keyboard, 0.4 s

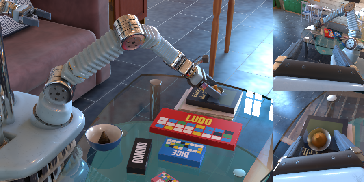R 329 913 1681, 78 62 -1, -1 0 -100, 94. L -419 696 1933, 93 16 -33, -34 -1 -94, 94. Camera 984, 0 48 88, 100 0 0

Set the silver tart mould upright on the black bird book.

R> a13 r35
